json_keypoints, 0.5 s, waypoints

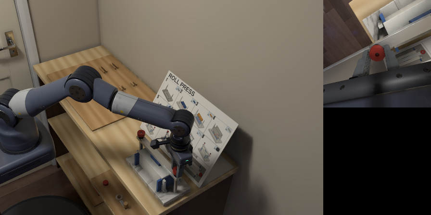R 429 -531 151, 0 0 -100, 25 97 0, 31. Base. Camera -165 -1126 1122, 50 59 -63, 78 -62 4
{"arm": {"points": [428.8, -530.6, 270.9, 422.3, -555.5, 150.9, 435.0, -506.2, 150.8]}, "base": [0.0, 0.0, 0.000]}

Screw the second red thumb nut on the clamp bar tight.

{"arm": {"points": [430.1, -531.0, 272.0, 423.9, -537.8, 151.9, 437.2, -522.9, 152.1]}, "base": [0.1, -0.1, 0.000]}
